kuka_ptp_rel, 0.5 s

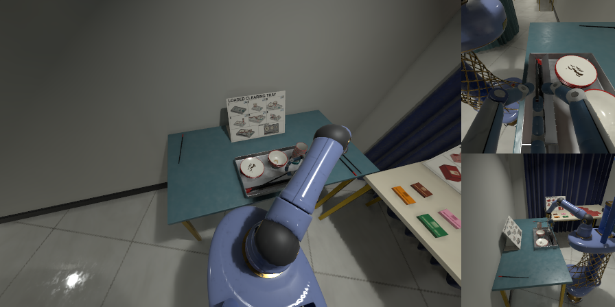R joints 48 64 -16 75 37 102 -46, 359 -257 922, -1 86 -51, 87 -24 -43, 15, tips 0 -16 147, 13 8 147, -14 8 146. Torso joints 583. Base. Camera 14 134 1602, 61 -14 -78, -23 -97 0

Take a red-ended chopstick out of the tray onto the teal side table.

PTP_REL {A1 -0.23, A2 -0.09, A3 0.14, A4 0.84, A5 0.07, A6 -0.72, A7 -0.20}
